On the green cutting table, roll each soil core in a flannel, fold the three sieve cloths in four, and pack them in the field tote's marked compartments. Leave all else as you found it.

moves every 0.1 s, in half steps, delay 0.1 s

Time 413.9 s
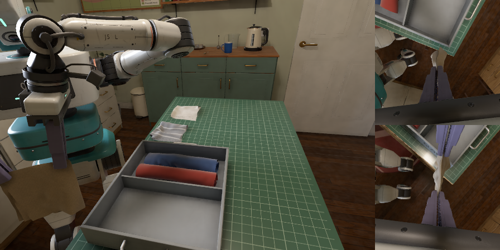C530 R402572330520598506534499406004e318536316 L427572339482598491535498406003e491517395

B500500573
B500500576
B500500578
B500500578
B500500577
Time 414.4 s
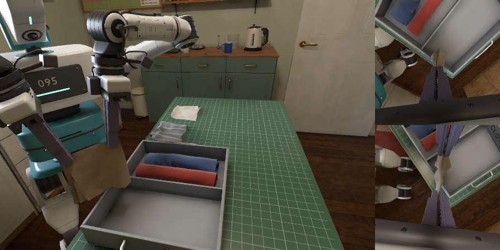C530 R429572344518598512560499420004e351536306 L450572359485598486561498421003e495517431

B500500574
B500500570
B500500565
B500500560
B500500553
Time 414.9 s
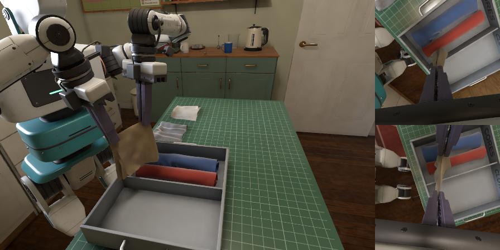C530 R449572362514598516579499439004e386536305 L465572383489598482580498440003e489517465

B500500544
B500500535
R499500499 L499500499 B500500526
B500500516
R500500497 L500500497
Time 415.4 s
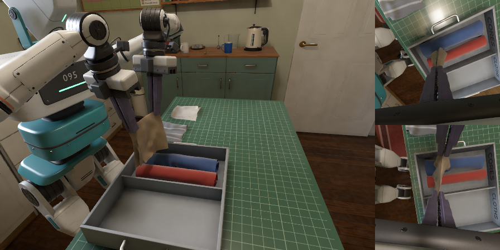C530 R457572374511598518587499451004e405536309 L470572397492598481588498452003e482517483

hold
hold
hold
hold
hold
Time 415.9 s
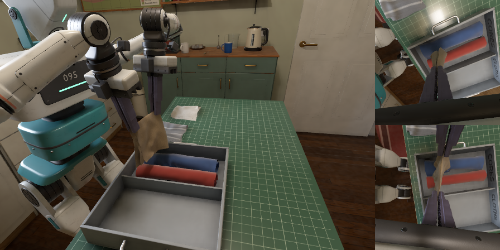C530 R458572374511598518587499451004e406537309 L470572397492598481588498452003e481517484

hold
hold
hold
hold
hold
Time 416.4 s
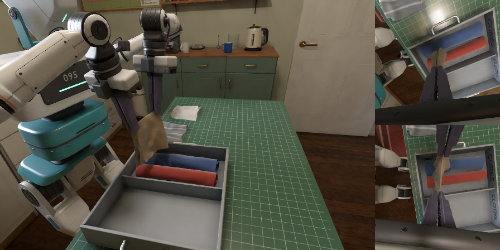C530 R458572374511598518587499451004e406537309 L470572397492598481588498452003e481517484

hold
R510500485499498499500 L509500486500498497500
R525502468497496494500 L521502469497496494500
R538504450497492491500 L531504451496492493500
R547504436496490490500 L540504440496490490500
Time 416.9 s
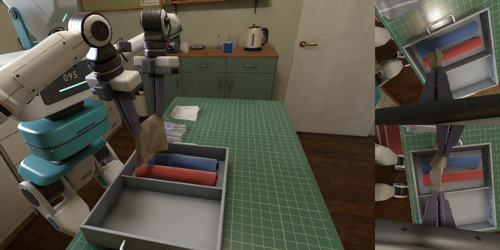C530 R461573370514598517588496454004e405537308 L473573392495598480589495454003e481517481

R552502432495490489500 L543502435495490489500
R553502431495490486500 L543502435493490487500e494490450
R552502432495490486500 L544502436493490487500e492490450
R552502432493490487500 L543502435493490487500e492496447
R553504431495490489500 L543504435493490487500e492500447
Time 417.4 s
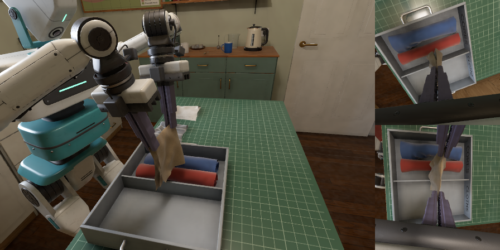C530 R475573351523596515592484463004e402539305 L485573375507597476592484463003e480515467

R553504434495490489505 L544502436493490487500e489500444
R552502432493490487500 L543502435495488489500e486502444
R552502432495490486500 L543502435495488489500
R552502432496490487500 L544502436495490486500
R551502435495492489500 L541502439495492486500
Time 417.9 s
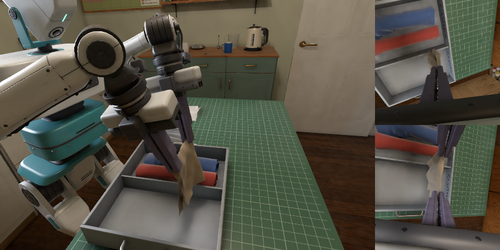C530 R490574332532594514592473473004e402540305 L497574357520594474593473473003e477516451

R543500449495494489500 L534502452496492490500
R529500464495494491500 L525502465496494493500
R515500481 L513500482
hold
hold
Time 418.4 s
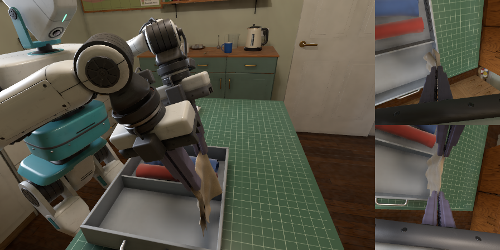C530 R498575322537592513592466479004e404540307 L504575347528592473592466479003e473519439

L500500500
hold
hold
L497500500
hold
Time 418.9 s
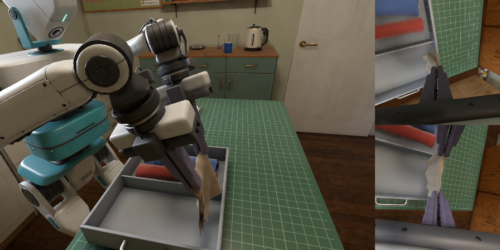C530 R498575322537592513592466479004e404540307 L504575347528592472592466479003e473519439

hold
hold
hold
hold
hold
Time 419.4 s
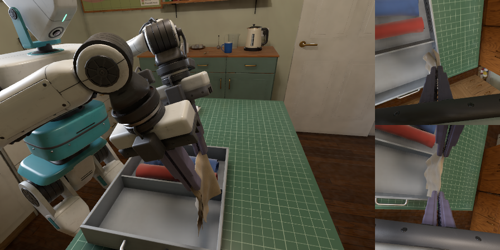C530 R498575322537592513592466479004e404540307 L504575347528592472592466479003e473519439

hold
hold
hold
hold
hold
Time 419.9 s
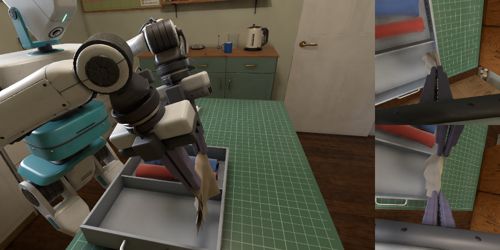C530 R498575322537592513592466479004e404540307 L504575347528592472592466479003e473519439

hold
hold
hold
hold
hold
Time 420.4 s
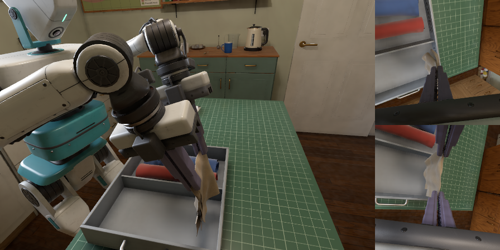C530 R498575322537592513592466479004e404540307 L504575347528592472592466479003e473519439

hold
hold
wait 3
R500512500 L500512500
R500526500 L500526500
R499542499 L499542501e506508503
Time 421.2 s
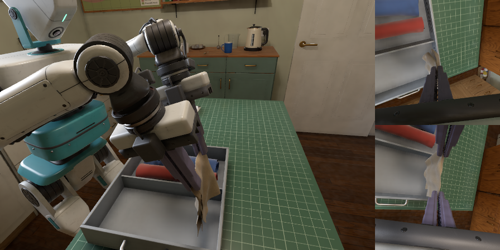C530 R498575322537592513592466479004e404540307 L504576347528592472592466479003e473519440

R497552500 L497550500
R493552501 L493552501
R489548502 L489550502
R483542505 L483542505
R479538506 L480536505
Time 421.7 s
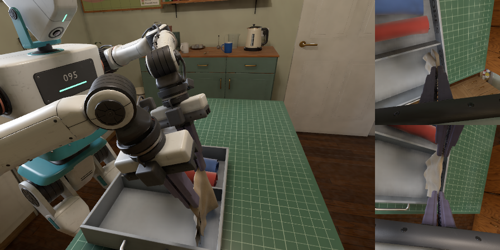C530 R497588322537592512592466479004e400547304 L502589347528592472591466479003e475524440

R474536505501500501500 L476534506500500503500
R472534505501500504500 L473536506501500504500
R473534506503500506500 L471534508501500504500
R473532506503500506500 L470532506501500504500
R470532506501498504500 L471532508503498506500e500504500
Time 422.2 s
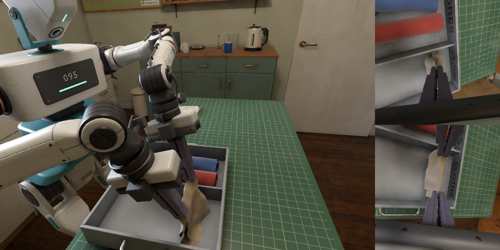C530 R490598323535593513592468479004e394553301 L495599349526593473592468478003e477527442

R470532506500498506500 L470532506501500507500
R469534508501500507500 L470532506500500506500
R470532506 L470534509501500504500
R470532506501500504500 L470532506501500504500
R470532506501500507500 L470530506503500506500
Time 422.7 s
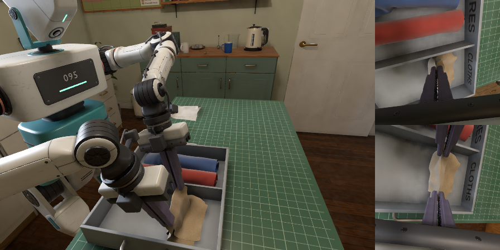C530 R482608325531594514594472479004e389557298 L487608351521594474594473478003e478529442

R473528506501500507500 L471530508501500507500
R474526508501500507500 L476526506501500507500
R477522505503500509500 L477520505503500509500
R479518504503500509500 L477518505503500509500
R479518504503500509500 L480518505503500509500
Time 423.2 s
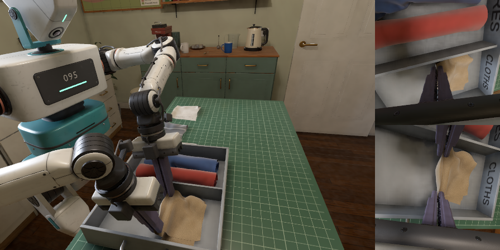C530 R474615327525596515595479478004e386559297 L480615352515596475595479478003e479533441

R480518505503500509500 L480516505503500509500e500504500
R484514504501498507500 L484514504501500507500
R489510502500498506500 L489510502
R494504503500500503500 L494506503500500503500
hold
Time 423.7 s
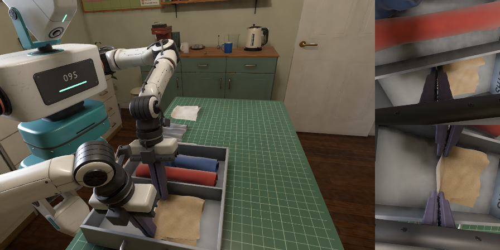C530 R470619328518597517597486478004e385560297 L475619353509597477596486478003e479535441

R500500500
hold
R499500499500500500526 L500500500500500500527
R493502501 L494502500
R489502502 L489502502
R486504502 L484502504
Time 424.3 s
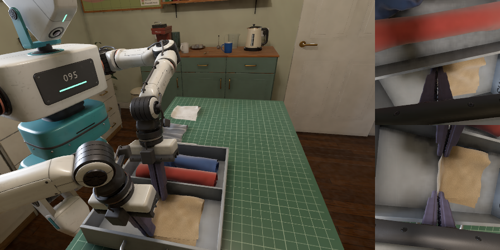C530 R469620328518597517597486478004e385561297 L474620353508597476597486478007e479536441

R483504505 L484502504
R481502504 L483504505
R483502505 L481502504
R483502505 L481500504
R481500504 L483500505
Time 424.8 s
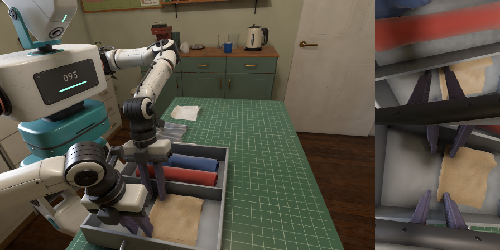C530 R464620329518597517597486478030e381561295 L470620355508597476597486478030e479535441

R484498504 L484500504
R486498502 L486498502
R489494502 L486494502
R491488503 L489488502
R496470501 L496470501
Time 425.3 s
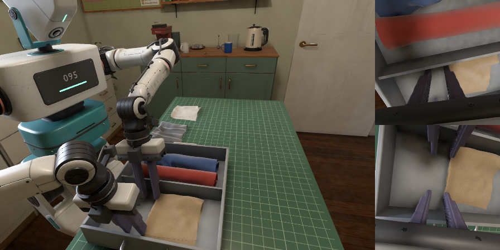C530 R460620330518597517597486478030e377561294 L465620355508597476597486478030e479534441

R500452500 L503452500e496468504
R507434499 L507436499e496464507
R511424498 L511424498e496468507
R514420498 L514420498e494466508
R514424498 L513424496
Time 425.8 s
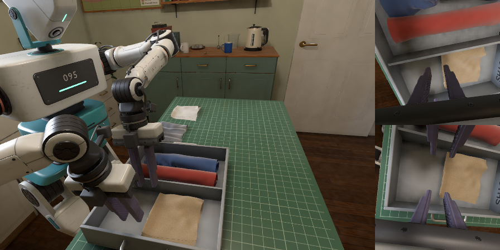C530 R460608330518597517597486478030e379555294 L466608355508597476597486478030e478527443

R510438499 L509438497
R507454499 L507456499
R503476497 L504476499
hold
hold
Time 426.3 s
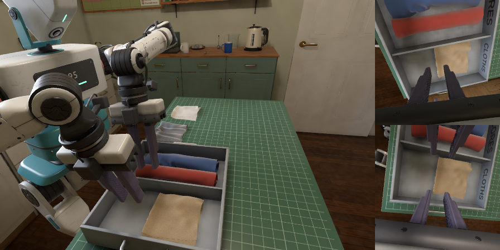C530 R463590330518597517597486478030e384549295 L469591355508597476597486478030e476521445

hold
hold
B500500506
B500500518
B500500531
R503500503 L503500503 B500500543
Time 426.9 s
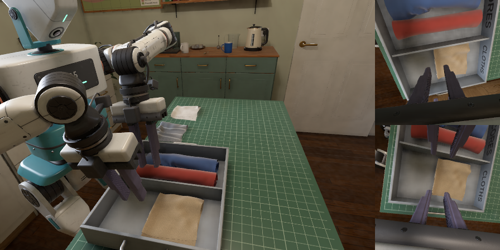C530 R465590332517597518597486480030e387549295 L470590357509597477597486480030e476521447

B500500553
R501500501 B500500561
R501500501 B500500568
B500500572
B500500574
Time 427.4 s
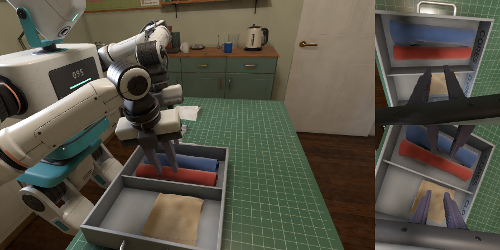C530 R484590354513597521599486501030e415549302 L483591380514597479599486501030e469521469

L500500500501498499500 B500500574
B500500571
L500500500500500500500 B500500566
B500500559
B500500550
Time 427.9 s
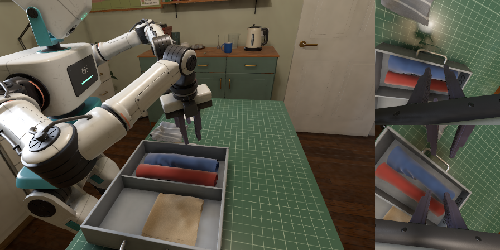C530 R499591388507597523595486529030e447549319 L492591413519597484595486529030e454521494

B500500539
L499500499 B500500528
R500500497 B500500516
R499500496 L500500497
hold
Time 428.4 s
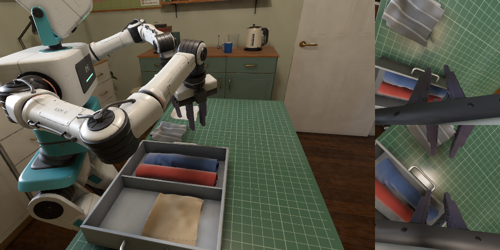C530 R503590406504597524590486541030e461549330 L492591429521597486590486541030e444521505

hold
hold
hold
hold
R494502517500506500506 L501502521500506500506
R487504539500512503500 L501504545500512503500
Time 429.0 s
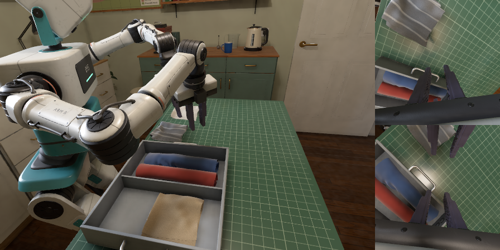C530 R503590405504597524590486541030e461549330 L492591429521597487590486541030e444521505

R480504563498516504500 L501504571498516504500
R475504578498522504500 L499506589498522504500
R473506586500524503500 L498506598498524504500e472516578
R472506587500524503500 L501506598500524506500e470516570
R472506584500524506500 L500506596500524506500e468518563
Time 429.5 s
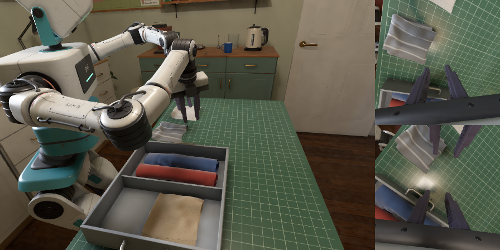C530 R497592423505597523596489525036e467549341 L492592449516597482596489525036e439525522

R472506584500524506500 L500508596500524506500e469520557
R472506584500524503500 L500508599501524504500e469518551
R471508585500522503500 L498506598501524504500e469518546
R472512584501520504500 L493510592501520504500e466516543
R472516584501518504500 L490516586500518503500e468516539
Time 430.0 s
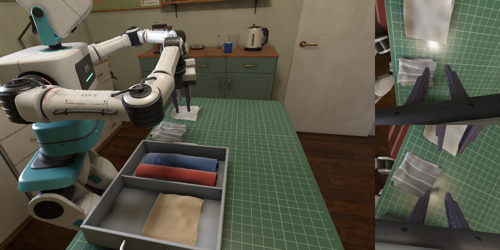C530 R489594446506598520600494503036e472548361 L492594476507598479600494502036e430531538

R471522583501514501500 L483520582500514503500e466514537
R469524581501510501500 L478522579501512504500
R471526580501510501500 L478524576503512503500
R471526580501510501500 L478524576501512501500
R469528581501510501500 L477524574500510503500
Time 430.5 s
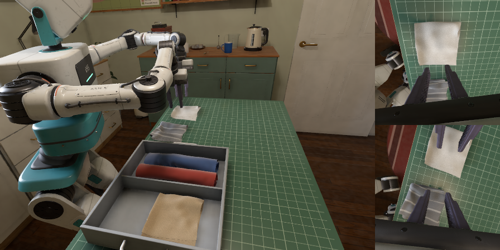C530 R481600469506598520599497489036e471549383 L487599499501598479599496488036e420535548

R471528580501510501500 L478526573501510501500
R475534570501508501500 L480530566501510501500
R479538556501508501500 L481534553501508501500e478508515
R486536535 L488532534501506501500
R492528518 L492526515
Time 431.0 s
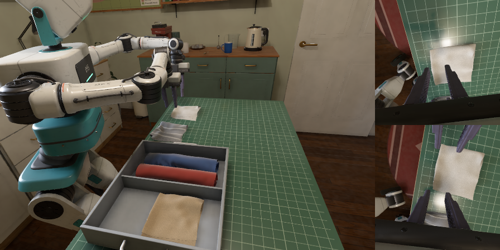C530 R473609489505598519598499480036e465552402 L481607517497598479598498479036e411540555

R497516506501500499500 L497516506
L499504501
R501500499
hold
hold
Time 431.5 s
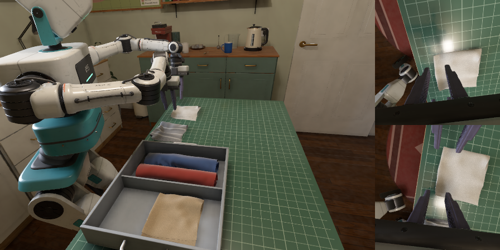C530 R472613491506598520598498480036e464554403 L480611519497598480597498477036e410541556

hold
R501508504 L499512499
R504516507 L497524497
R505526509 L496536498
R504532507 L499542499
R501536504 L499540499
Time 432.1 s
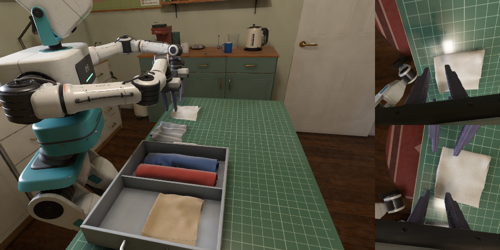C530 R473615492506598520598498479036e463555405 L480614519497598480597498478036e410543556

R500532503 L499534499
R501526501 L500526500
R500520500 L500520500
R500514500 L500512500
R500508500 L500508500
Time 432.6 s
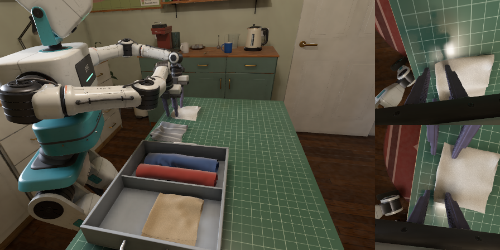C530 R474624493506598520598498480036e462559405 L479624519497598480597499477036e411546556

hold
hold
hold
R503504500500500500497 L503502500500502500497
R504504499500500500496 L506502500
R506504497 L506502500500500500496
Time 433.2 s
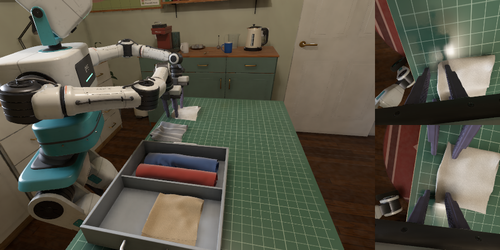C530 R474625493506598520598498480036e462559405 L480625519497598480597498477035e411546556

R506504497500500500497 L504502499500500500497
hold
R504504499499500501497 L504502499499500501497
hold
R504504499500500500497 L504502499500500500497
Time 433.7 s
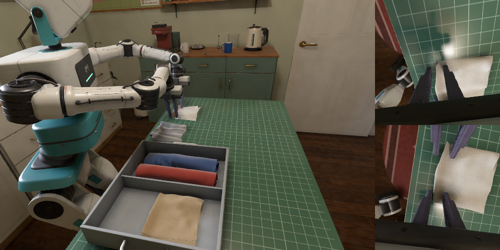C530 R475625493506598520598498480026e462559405 L481625518497598479597498477027e412547555

R507504499
R504504499500500500497 L503502500500500500497
R504504499 L504504499
R504504499499500501497 L504504499500500500497
R506504497 L504502499
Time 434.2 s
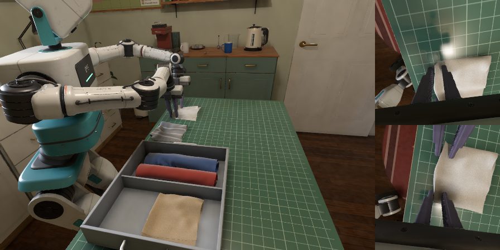C530 R476625493507598520598498480017e463559405 L482625518497598479597498477018e413547555

R504504499500500500497 L503502500501500501497
R506504497 L504502499
R504504499500500500497 L504502499500500500497
R504504499
R504504499500502500497 L503504500500500500497
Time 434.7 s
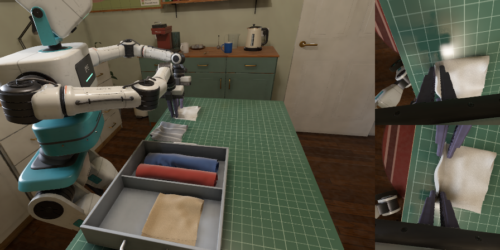C530 R477625493506598520598498480011e463559405 L482625518497598480597498477012e414547554

hold
R504504499500500500497 L503504500500500500497
hold
hold
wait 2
R503504497499500501508
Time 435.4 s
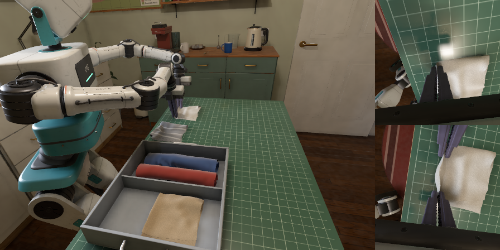C530 R477625493506598520598498479005e463559405 L483625518497598480597498477004e414547554

hold
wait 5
R501502499500500500505 L503500500500500500497
R501500499 L503498500
hold
L500498500500500500505
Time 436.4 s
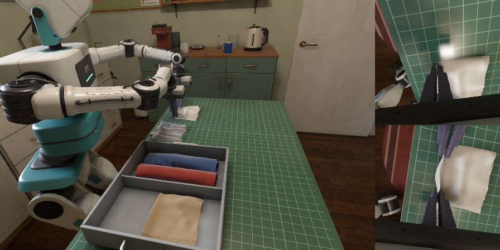C530 R477625493506598520598498480005e463559405 L483625518497598480597498477004e414547554

L500498500500500500505
R500500500500500500505
hold
hold
hold
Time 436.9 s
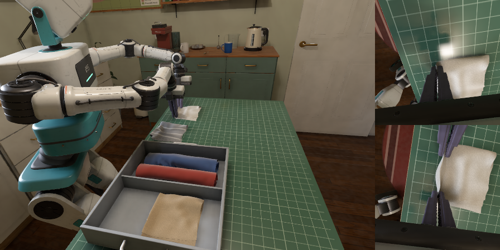C530 R477625493506598520598498480004e463559405 L483624518497598480597498477003e414547554

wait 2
R503494500 L503494500
R506486500e500496500 L504486499e503488497
R507476499500502500500 L509476497e504482496
R509470497 L511470498500498500500
R513466496500502500500 L511466498
R516462496 L513462496
